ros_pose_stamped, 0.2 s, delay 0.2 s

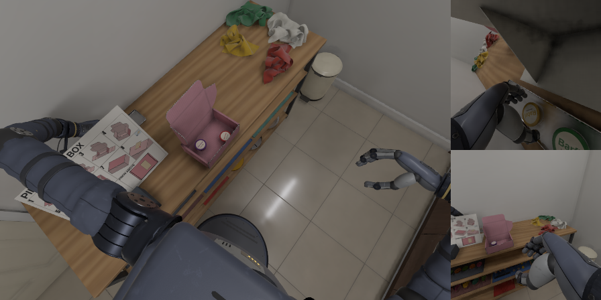R 458 -201 1199, -35 58 -73, 73 66 17, 40, tips 15 19 124, 21 74 125, 4 75 126, -12 75 122, -27 77 110. L 215 723 909, 4 17 -99, -77 63 8, 74, tips 15 -3 124, 21 -92 126, 4 -91 125, -12 -92 122, -27 -93 107. Base. Camera 164 33 1749, 29 21 -93, 49 -87 -4
right_pose: {position: {x: 0.4583, y: -0.2012, z: 1.1990}, orientation: {x: -0.350, y: -0.863, z: -0.219, w: 0.291}}
right_gripper: {position: 0.0402}
right_thumb: {thumb_x: 0.0151, thumb_y: 0.0193, thumb_z: 0.1242}
right_index: {index_x: 0.0209, index_y: 0.0745, index_z: 0.1255}
right_middle: {middle_x: 0.0039, middle_y: 0.0745, middle_z: 0.1256}
right_ring: {ring_x: -0.0124, ring_y: 0.0752, ring_z: 0.1217}
right_little: {little_x: -0.0271, little_y: 0.0768, little_z: 0.1096}
left_pose: {position: {x: 0.2147, y: 0.7234, z: 0.9089}, orientation: {x: -0.422, y: 0.902, z: 0.068, w: 0.052}}
left_gripper: {position: 0.0737}
left_thumb: {thumb_x: 0.0152, thumb_y: -0.0025, thumb_z: 0.1242}
left_index: {index_x: 0.0207, index_y: -0.0916, index_z: 0.1256}
left_middle: {middle_x: 0.0037, middle_y: -0.0909, middle_z: 0.1250}
left_ring: {ring_x: -0.0122, ring_y: -0.0916, ring_z: 0.1220}
left_little: {little_x: -0.0272, little_y: -0.0930, little_z: 0.1074}
base: {forward: 0.0000, left: 0.0000, turn_left: 0.000}

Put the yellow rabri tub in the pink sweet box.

right_pose: {position: {x: 0.4584, y: -0.2010, z: 1.1990}, orientation: {x: -0.350, y: -0.863, z: -0.219, w: 0.291}}
right_gripper: {position: 0.0407}
right_thumb: {thumb_x: 0.0150, thumb_y: 0.0197, thumb_z: 0.1243}
right_index: {index_x: 0.0209, index_y: 0.0747, index_z: 0.1256}
right_little: {little_x: -0.0271, little_y: 0.0769, little_z: 0.1096}
left_pose: {position: {x: 0.2149, y: 0.7240, z: 0.8913}, orientation: {x: -0.422, y: 0.902, z: 0.070, w: 0.052}}
left_gripper: {position: 0.0739}
left_index: {index_x: 0.0207, index_y: -0.0918, index_z: 0.1256}
left_middle: {middle_x: 0.0037, middle_y: -0.0911, middle_z: 0.1250}
left_ring: {ring_x: -0.0121, ring_y: -0.0918, ring_z: 0.1220}
base: {forward: 0.0002, left: 0.0000, turn_left: 0.000}
